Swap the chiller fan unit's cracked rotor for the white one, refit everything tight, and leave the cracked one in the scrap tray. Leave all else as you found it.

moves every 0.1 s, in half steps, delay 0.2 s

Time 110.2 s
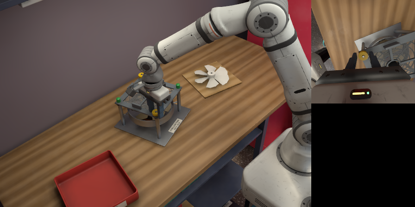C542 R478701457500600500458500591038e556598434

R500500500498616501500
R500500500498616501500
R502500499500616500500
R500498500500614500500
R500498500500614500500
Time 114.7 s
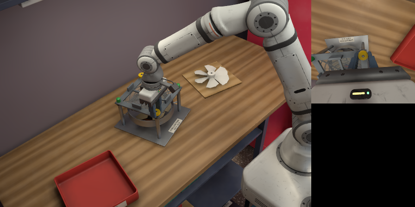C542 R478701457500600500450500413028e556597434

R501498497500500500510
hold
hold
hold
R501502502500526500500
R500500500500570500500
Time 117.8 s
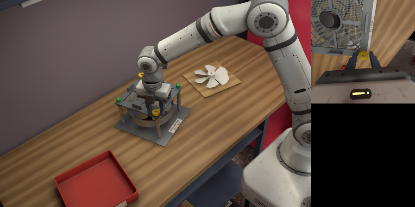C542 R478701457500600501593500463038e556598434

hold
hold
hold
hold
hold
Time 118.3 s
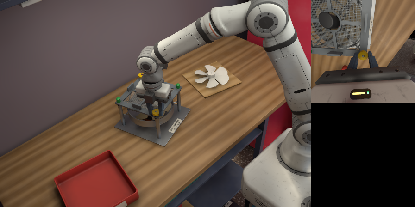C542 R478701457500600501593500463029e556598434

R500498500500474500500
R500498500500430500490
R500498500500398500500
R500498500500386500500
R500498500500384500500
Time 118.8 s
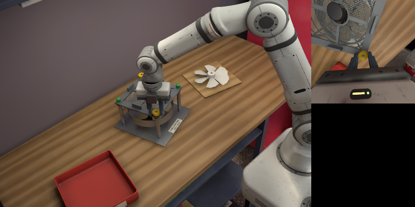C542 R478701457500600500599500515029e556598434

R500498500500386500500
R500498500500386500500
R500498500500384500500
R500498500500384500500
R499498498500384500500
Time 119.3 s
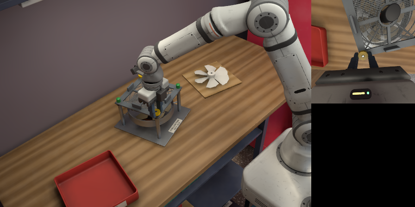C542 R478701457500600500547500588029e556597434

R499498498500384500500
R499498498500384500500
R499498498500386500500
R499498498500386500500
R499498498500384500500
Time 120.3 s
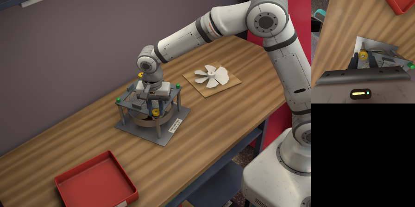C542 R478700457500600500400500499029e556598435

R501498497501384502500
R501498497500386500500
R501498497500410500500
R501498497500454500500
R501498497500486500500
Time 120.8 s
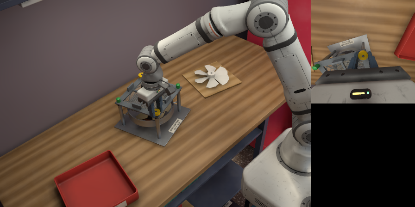C542 R478700457500600500449500414029e556598434

hold
hold
R501498497500502500510
hold
hold
hold
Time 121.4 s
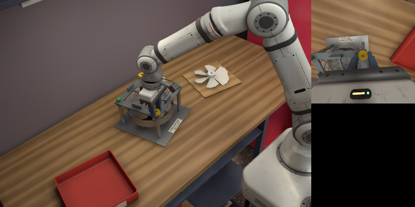C542 R478700457500600500450500413036e556597434

hold
hold
R500500500500524500500
R500500500500568500500
R500500500500602500500
R500500500500614500500
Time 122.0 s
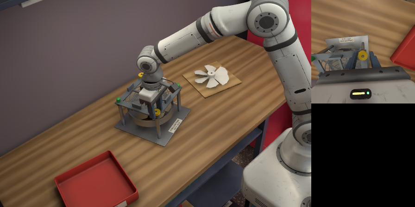C542 R478700457500600500440500420039e556597434

R500500500500616500500
R500500500500616500500
R500500500500616500500
R500498500498614501500
R500498500498614501500
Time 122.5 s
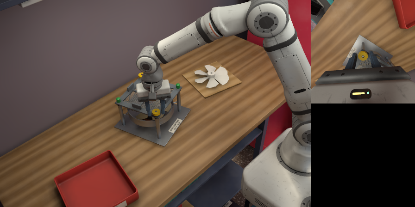C542 R478700457500600500400500510039e556598434

R502500499500616500500
R502500499500616500500
R500500500500614500500
R501500502500614500500
R500500500500616500500
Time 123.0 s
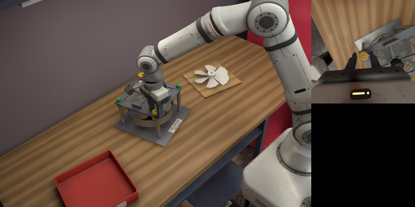C542 R478700457500600500457500591039e557597434

R500500500500616500500
R500498500498616501500
R500500500498616501500
R500500500500614500500
R502500499499614498500
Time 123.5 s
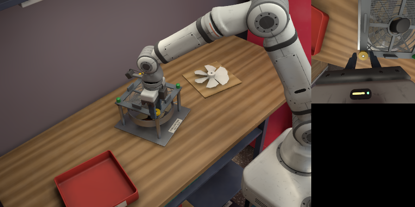C542 R478700457500600500557500582039e557597434

R500500500500616500500
R500500500500616500500
R499498498500614500500
R500498500500590500500
R500500500501546502500
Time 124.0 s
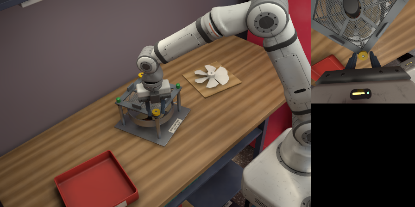C542 R478700457500600500600500493039e556598434

R500500500501514502500
hold
R500500500500500500482
hold
hold
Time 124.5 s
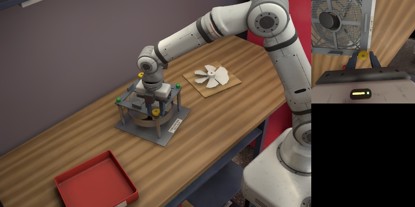C542 R478700457500600501593501463039e556597434

hold
hold
hold
R500498500500474500500
R500498500500430500500
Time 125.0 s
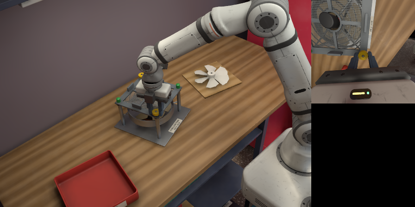C542 R478700457500600501593501463029e556597434

R500498500500398500500
R500498500500386500500
R500498500500386500500
R500496500500386500500
R500496500502384499500
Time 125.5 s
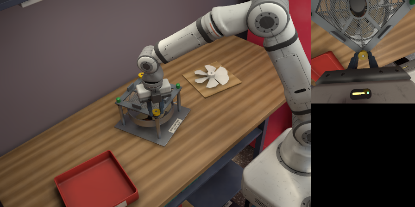C542 R478700457500600500585500553029e557597434

R500496500502384499500
R500496500502384499500
R499496498502384499500
R499494498502384499500
R499494498502384499500
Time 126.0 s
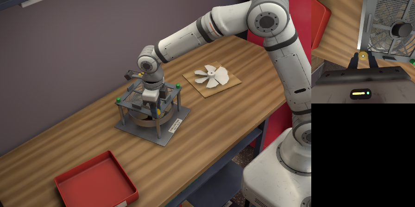C542 R478700457500600500497500600029e557597434

R499494498500384500500
R499494498501384502500
R499494498501386502500
R499494498501386502500
R499492498501384502500
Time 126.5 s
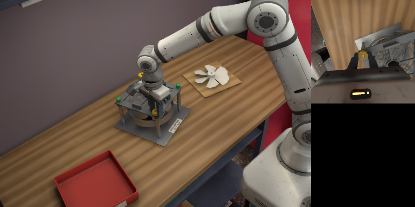C542 R478700457500600500413500549029e556597434

R499492498500384500500
R499492498501384502500
R501492497501384502500
R501492497500384500500
R501494497500384500500
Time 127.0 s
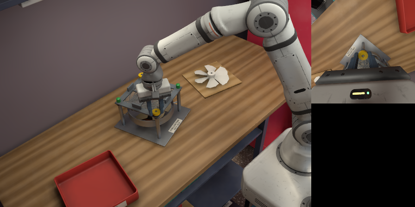C542 R478700457500600500409500458029e557597434

R501500497500410500500
R501500497500454500500
hold
hold
R501476497500510500500
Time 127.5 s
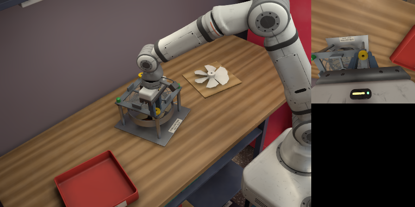C542 R478699457500600501451500413029e557597434

R505454496500522500500
R514452493500538500500
R527470486498552501500
R543488478497574499500
R561496469499594498500
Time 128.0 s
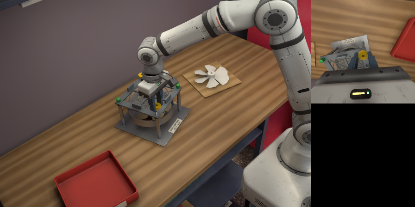C542 R481691455499600500426500432029e562595432

R570504463500606500500
R571514463500610500500
R561534469499612498500
R547556476499614498500
R527572486500614500500
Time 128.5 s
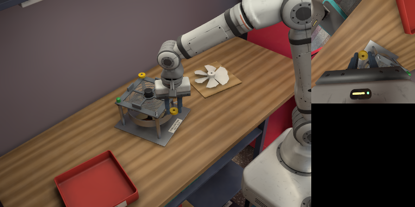C542 R497694447500600500401500512029e576590428

R511580494500614500500
R502584499498612501500
R498584501498612501500
R501582502500612500500
R500580500500606500500
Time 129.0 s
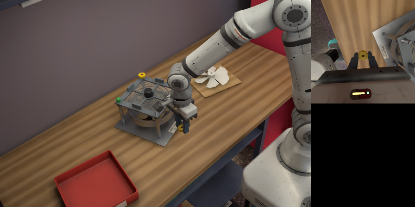C542 R501715445500600500458500591029e567593430

R500574500500584500500
R500562500500558500500
R502546499500532500500
R502532499
R500516500
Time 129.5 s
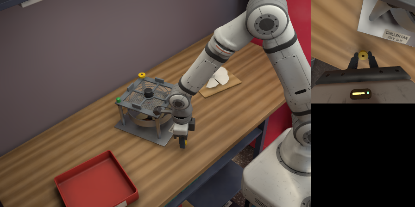C542 R501733445500600500523500597029e554599433

hold
hold
R500500500
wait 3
R500500500500500500513
hold
hold
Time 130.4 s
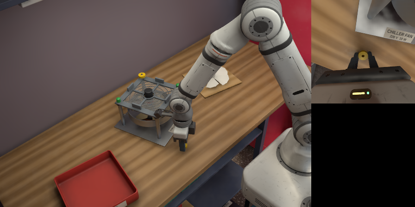C542 R501734445500600500523500597029e552599433

hold
hold
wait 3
R500470500500502500488
R500438500500504500500
R500408500501510502500
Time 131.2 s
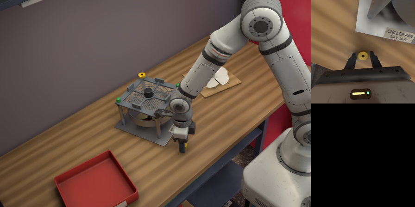C542 R501734445500600500523500597042e554599433

R500394500500514500500
R500388504500516500500
R500388513500516500500
R501398536500516500500
R500416562499516498500
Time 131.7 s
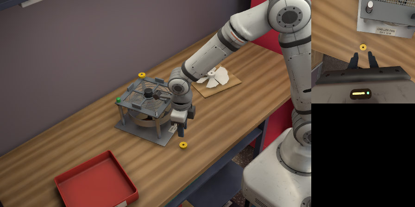C542 R501706446499600500535500594030e573591428

R499446588499516498500
R497472606500516500500
R497490612500516500500
R498498614500516500500
R498500608502514499500
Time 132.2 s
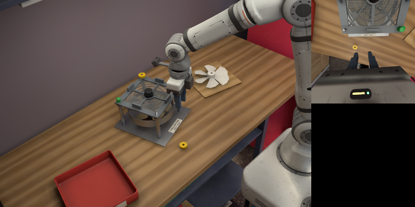C542 R500692469500600500548501588030e574591434

R498500597502512499500
R499502577502510499500
R498502558502508499500
R500500534
R500498517501502502500
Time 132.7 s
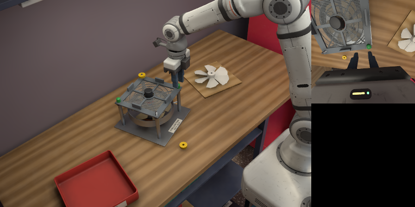C542 R499693490500600500557500582030e568594444

hold
hold
hold
hold
R500500500
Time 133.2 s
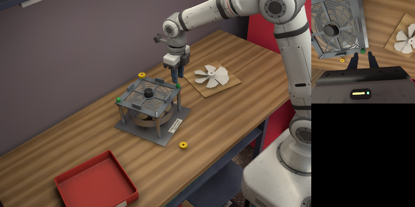C542 R499692494499600500558500581030e568595445

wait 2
R500516500
R500532500
R500538500499500498500
R500532500
R500522500
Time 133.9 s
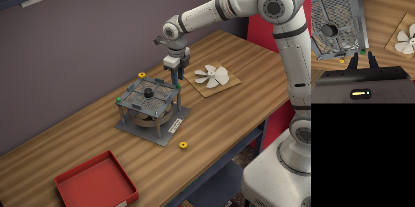C542 R499698494500600500558500581030e566596446

R500512500
R500504500
hold
R500500500500502500470
hold
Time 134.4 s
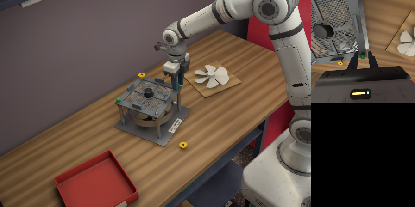C542 R499701494500600500558500581030e565597447

R500500500500500500500
hold
hold
hold
hold
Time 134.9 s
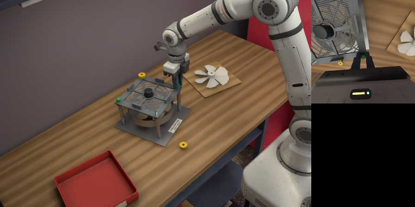C542 R499701494500600500558500581015e565597447

hold
R500462500
R500430500
R502434499
R502472499
R499494503
hold
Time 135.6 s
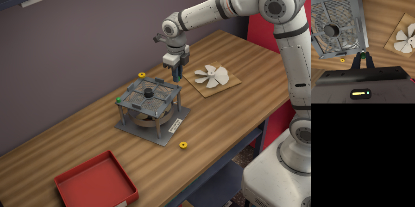C542 R499691493500600500558500581015e568595444

hold
hold
R503486507500502500500
R511472519500504500500
R525476544500506500500
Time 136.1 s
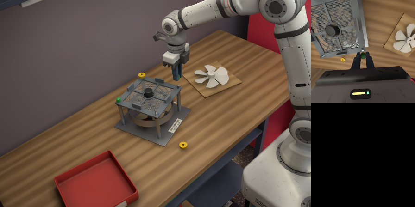C542 R499690494500600500559500581015e569595445

R536494568500506500500
R545514586500508500500
R548530589502510499500
R536558568502510499500
R522590541502510499500
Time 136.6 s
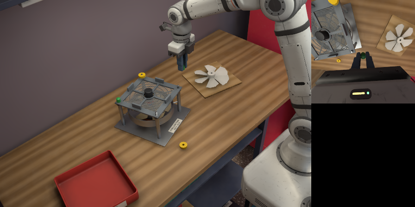C542 R507688509500600499563500577015e570596452

R509608518500510500500
R502612506500510500500
R500610500500510500500
R500608500503510501500
R500594500
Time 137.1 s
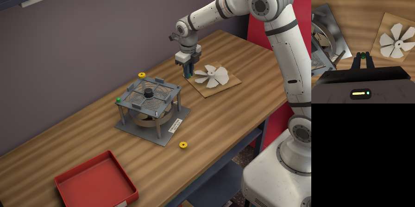C542 R511716517501600500571500571015e563603462

R500576500500504500500
R499554498
R500534500
R502516499
hold
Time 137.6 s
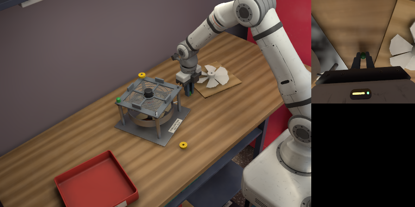C542 R511734517501600500573500568015e556610469

hold
R500502500500500500515
hold
hold
hold
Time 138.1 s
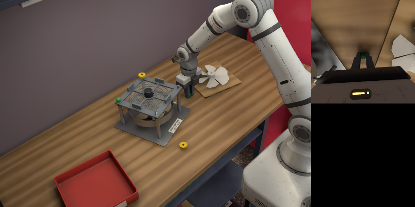C542 R511735517500600500573500568020e556610469

hold
hold
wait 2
R500468500500516500512
R500436500500536500500
R500406500500568500500
